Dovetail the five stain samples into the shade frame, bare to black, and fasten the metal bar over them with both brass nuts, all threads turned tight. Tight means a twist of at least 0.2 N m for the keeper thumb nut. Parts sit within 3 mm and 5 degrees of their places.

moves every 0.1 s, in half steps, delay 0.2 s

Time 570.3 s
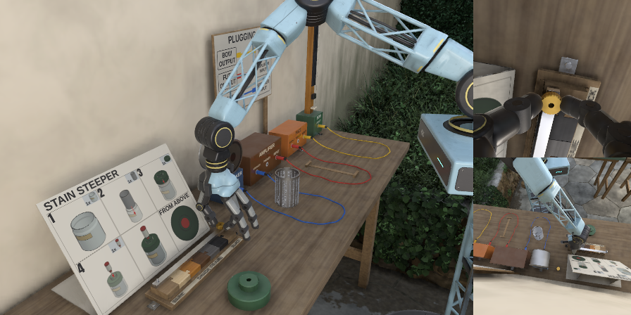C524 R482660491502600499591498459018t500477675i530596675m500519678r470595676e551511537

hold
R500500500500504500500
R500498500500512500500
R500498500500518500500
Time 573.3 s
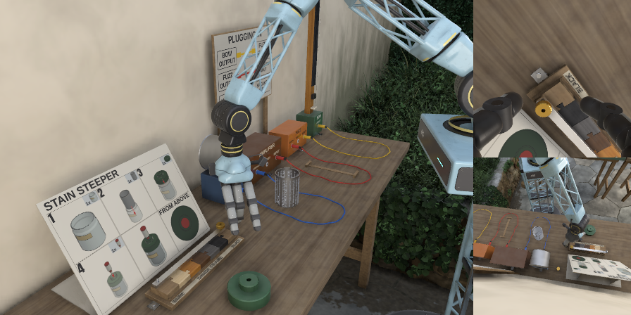C524 R493649491499600500522500402069t500452676i530623658m500544678r470622658e559491524

R531500506500564497500t500488500m500512500
R528500505502564499500t500488500m500512500
R528502505500564500500t500488500m500511500
R525502508501564502500t500487500m500511500
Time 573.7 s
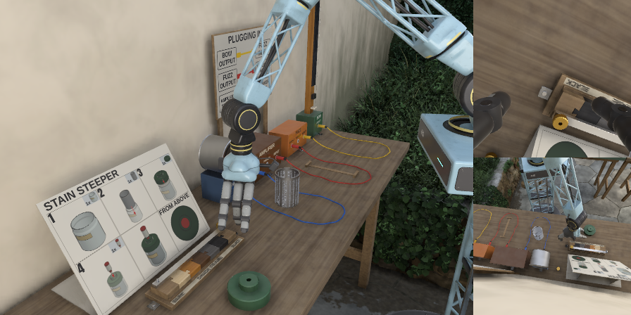C524 R499649492500600500473500404097t500439676i530624657m500559678r470625657e561485516

R526504509501564502500t500487500m500511500
R523504509503564500500t500488500m500511500
R522504510502564499500t500491500m500510500
R519506513501562502500
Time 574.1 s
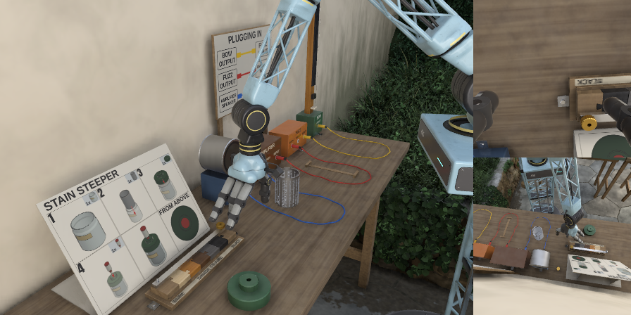C524 R505650494499600501431500427125t500424676i530624657m500573679r470625657e562481508

R519508513503562500500
R519508513503564500500
R514508514503564500500
R513510518503564500500
